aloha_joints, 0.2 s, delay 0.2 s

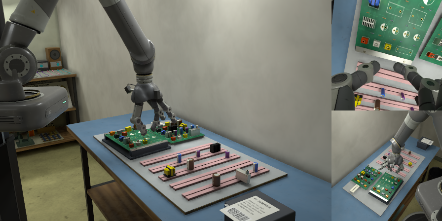R joints -34 25 -10 128 6 30 -45, 440 186 913, 2 4 -100, 63 77 5, 26, tips 0 -26 175, 30 112 167, 0 24 178, -30 111 167. Torso joints 800. Base. Camera 580 -985 1301, -6 96 -27, 100 5 -3
[-0.597, 0.434, -0.177, 2.238, 0.101, 0.518, -0.787, 0.17, 0.000, -0.026, 0.175, 0.030, 0.112, 0.167, 0.000, 0.024, 0.178, -0.030, 0.111, 0.167, 0.800, 0.000, 0.000, 0.000]

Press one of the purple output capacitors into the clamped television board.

[-0.405, 0.567, -0.110, 1.977, -0.004, 0.670, -1.133, 0.19, 0.000, -0.027, 0.176, 0.030, 0.125, 0.157, 0.000, 0.025, 0.178, -0.030, 0.125, 0.157, 0.800, 0.000, 0.000, 0.000]
